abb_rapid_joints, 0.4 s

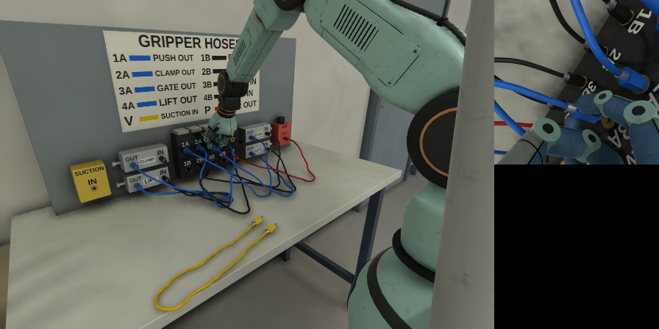R joints 6 41 82 7 23 -13, 674 -65 121, 43 -1 -90, 90 3 43, 19, tips 0 28 100, 12 3 143, -12 3 143. Torso joints 281. Base. Camera -83 405 413, 72 -58 -37, -63 -78 -1
MoveAbsJ [6.1,41.3,82.3,6.8,23.4,-12.9], vmax, fine, tool0;
g_MoveTo 18.8;
Set_thumb [0.0,28.0,99.6];
Set_index [11.8,3.0,142.8];
Set_middle [-11.6,3.0,142.9];
Set_torso [281.5];
Set_base [0.0,0.0,0.0];

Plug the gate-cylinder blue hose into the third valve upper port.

MoveAbsJ [6.1,41.6,82.0,6.9,23.4,-12.9], vmax, fine, tool0;
g_MoveTo 3.8;
Set_thumb [0.0,28.0,100.1];
Set_index [-1.2,2.2,136.2];
Set_middle [2.2,1.7,136.7];
Set_base [-0.1,0.0,0.0];
